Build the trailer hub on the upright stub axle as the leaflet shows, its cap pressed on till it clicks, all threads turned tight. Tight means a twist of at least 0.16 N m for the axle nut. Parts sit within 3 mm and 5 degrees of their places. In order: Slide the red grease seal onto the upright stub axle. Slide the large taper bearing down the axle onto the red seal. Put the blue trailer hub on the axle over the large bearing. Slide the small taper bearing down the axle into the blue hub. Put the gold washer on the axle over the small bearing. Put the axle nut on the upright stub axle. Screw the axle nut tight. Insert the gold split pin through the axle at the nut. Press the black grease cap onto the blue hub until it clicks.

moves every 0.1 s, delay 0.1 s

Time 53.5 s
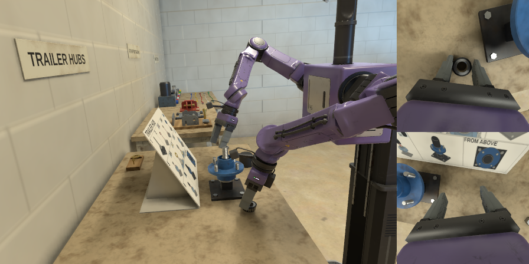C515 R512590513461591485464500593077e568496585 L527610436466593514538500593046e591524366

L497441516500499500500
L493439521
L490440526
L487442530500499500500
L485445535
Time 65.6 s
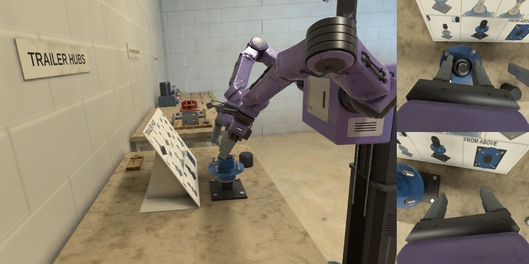C515 R512589513461591485464500593077e568496585 L513584470449586504510502599046e564500396

L500501501500514500500
L500501502500521500500
L500501502500523500500
L500501501500517500500
hold
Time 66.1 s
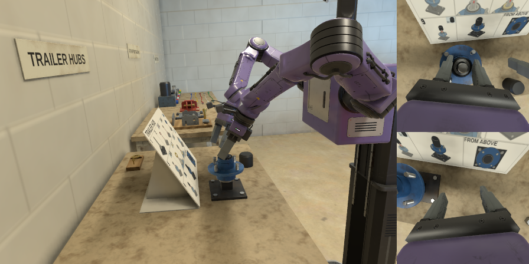C515 R512589513461591485464500593077e568496585 L513584470451586514530502595046e567503390

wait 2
L500501500500501500500
hold
L499501500500497500500
L499501499500490500500
L499501499500486500500
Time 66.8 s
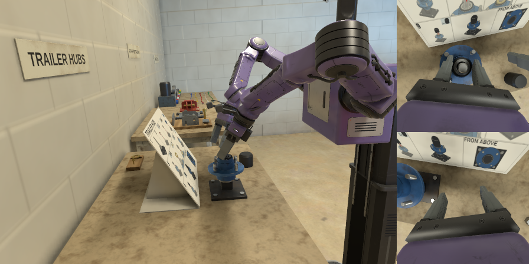C515 R512589513461591485464500593077e568496585 L513584470451586516534502594046e567503390

hold
hold
hold
hold
hold
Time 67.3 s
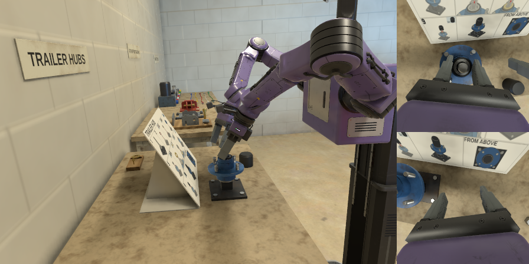C515 R512589513461591485464500593077e568496585 L513584470450586511524502597046e566502392

L499501500500499500517
hold
hold
L500500500
hold
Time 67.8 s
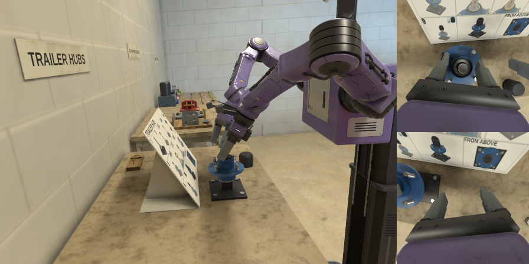C515 R512590513461591485464500593077e568496585 L513584470450586510523502597063e566502392

hold
hold
L504493499
L507484498500501499500
L511469498500503497500
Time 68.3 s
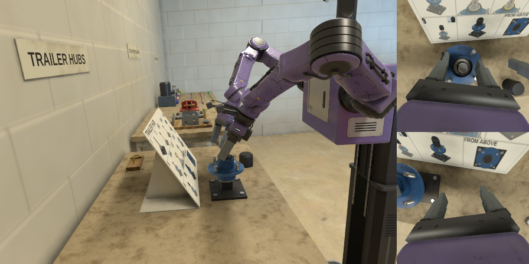C515 R512590513461591485464500593077e568496585 L514582470450586510523502597063e567501391

L512459498499506495500
L508453500499508493500
L502454501499510492500
L499463502499508493500
L499474501
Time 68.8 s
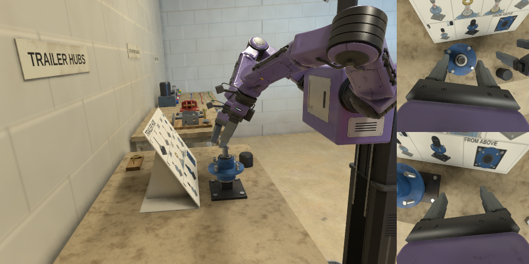C515 R512589513461591485464500593077e568496585 L517565469459590514533500594063e574497387

L500486501
hold
L501498500
hold
hold
L500500500 B504500505
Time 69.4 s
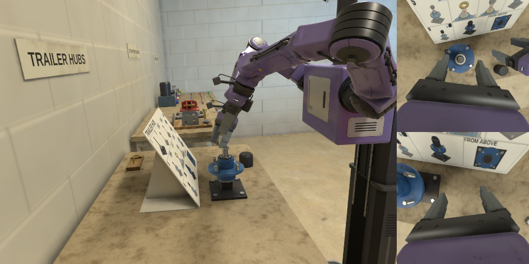C515 R512589513461591485464500593077e568496585 L517562470460591514535500594063e575496388

B517500517
B533501534
L495502498 B546502546
B550502549
R496502498 B545501542
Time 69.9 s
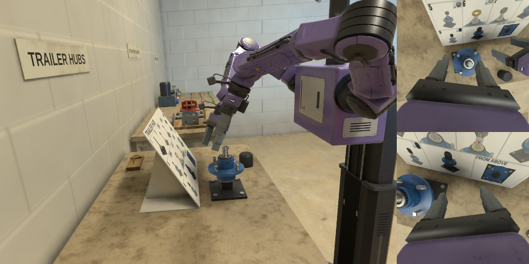C515 R497589500462590481455500589077e541496576 L506561457459591510524500597063e572496381

B530501528
B512500513
R508496503 L508496504
L508496504
hold
